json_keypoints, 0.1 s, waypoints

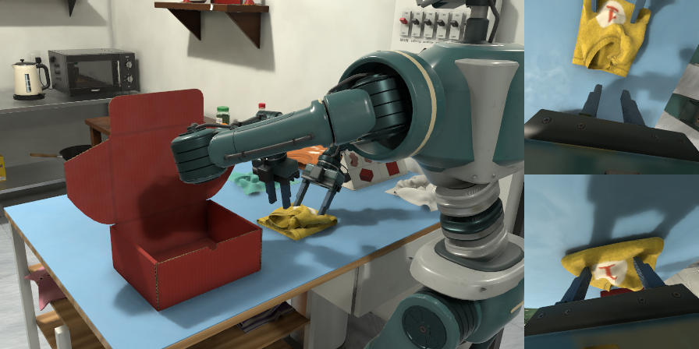R 445 -33 31, -8 57 -82, -99 -14 0, 75. L 395 125 109, 4 -24 -97, -99 -15 -1, 35. Base. Camera -428 869 570, 72 -60 -33, -63 -78 3
{"right": {"points": [454.1, -101.1, 128.8, 491.5, -26.1, 30.7, 397.5, -39.0, 30.9]}, "left": {"points": [390.1, 153.9, 225.0, 368.3, 121.2, 108.3, 422.5, 129.3, 108.8]}, "base": [0.0, 0.0, 0.000]}

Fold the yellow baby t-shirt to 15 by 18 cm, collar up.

{"right": {"points": [454.1, -101.0, 120.9, 491.5, -26.1, 22.7, 397.5, -38.9, 22.9]}, "left": {"points": [390.4, 152.5, 225.1, 368.4, 120.8, 108.2, 422.6, 129.2, 108.6]}, "base": [-0.2, -0.3, 0.000]}
